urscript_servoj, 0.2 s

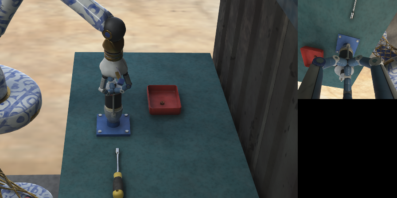R joints -30 26 -29 96 21 65 164, 511 93 179, -5 12 -99, -99 -16 3, 4, tips 0 -10 132, 9 5 132, -9 6 133. Torso joints 524. Base. Camera 1089 -1169 1113, -28 77 -57, 93 36 4
servoj([-0.5172, 0.4544, -0.4975, 1.6783, 0.3654, 1.1268, 2.8679])
rq_move(247)
set_thumb([0.000, -0.010, 0.132])
set_index([0.009, 0.005, 0.132])
set_middle([-0.009, 0.006, 0.133])
set_torso([0.524])
set_base([0.000, 0.000, 0.0000])

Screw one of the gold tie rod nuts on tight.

servoj([-0.4921, 0.4433, -0.4520, 1.6831, 0.3354, 1.1176, 2.6683])
rq_move(249)
set_thumb([0.000, -0.011, 0.132])
set_index([0.010, 0.005, 0.132])
set_middle([-0.010, 0.006, 0.133])
